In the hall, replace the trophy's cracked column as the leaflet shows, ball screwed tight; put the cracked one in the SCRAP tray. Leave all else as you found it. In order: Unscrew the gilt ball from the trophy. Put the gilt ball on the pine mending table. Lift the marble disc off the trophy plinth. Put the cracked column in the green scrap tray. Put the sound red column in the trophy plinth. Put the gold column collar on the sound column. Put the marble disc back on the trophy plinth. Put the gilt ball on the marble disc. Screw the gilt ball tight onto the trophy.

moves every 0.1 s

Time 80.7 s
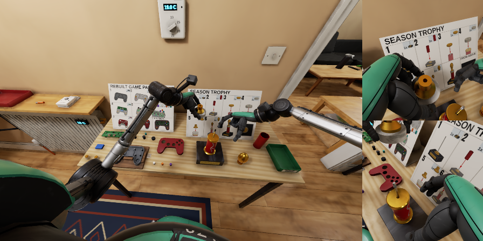C545 R555610342453585476461505592081t515499625i524594625m506595625r490541566l478539559e614553255 L516588354559580489482500402034t514487624i515421625m506455563r490458556l478459551e433596283

R488496504502514509500 L462499528500493500500
R495498502501507504500 L472500521500495501500
L483500513500497501500
L492500506
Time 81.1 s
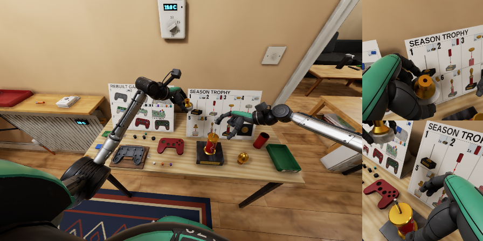C545 R552608343444581484473500596081t515499625i524594625m506595625r490541566l478539559e615554252 L505587363559580493489500401034t514487624i515421625m506455563r490458556l478459551e429594284

R500502500
hold
hold
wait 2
R498506498t500504500i500496500m500495500
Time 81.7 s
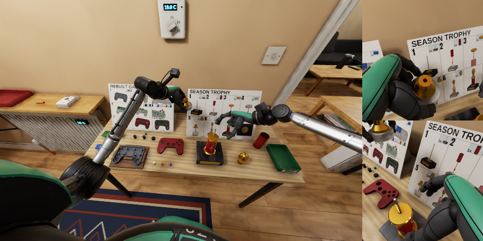C545 R551608343444581484473500596081t515499625i524594625m506595625r490541566l478539559e615554252 L504587364559581494490500401034t514487624i515421625m506455563r490458556l478459551e428594284

R496511497t500509500i500490500m500490500e500498500
R492519496t500505500i500499500m500498500
R489523496t500505500i500498500m500498500
R485527494t499501500i500498500m500498500
